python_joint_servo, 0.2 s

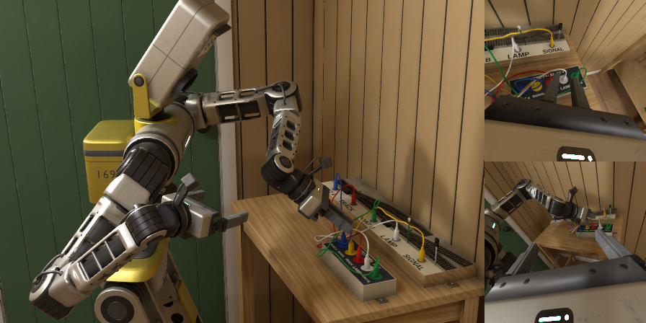R joints -40 31 77 141 -42 80 -37, 223 -280 279, 55 82 -18, 81 -57 -14, 110. L joints 101 -2 -108 97 -133 80 106, 495 -94 152, 78 -5 -63, -7 -100 0, 22. Torso joints 431. Base. Camera 392 -1587 872, -9 93 -35, 100 8 -3
right.servo_j([-0.699, 0.533, 1.342, 2.453, -0.730, 1.396, -0.640])
right.gripper.move(0.110)
left.servo_j([1.755, -0.037, -1.877, 1.692, -2.329, 1.392, 1.855])
left.gripper.move(0.022)
torso.move(0.431)
base.move(0.000, 0.000, 0.000)

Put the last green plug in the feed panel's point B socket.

right.servo_j([-0.699, 0.536, 1.345, 2.454, -0.729, 1.395, -0.636])
left.servo_j([1.854, 0.153, -1.822, 1.910, -2.199, 1.373, 1.772])
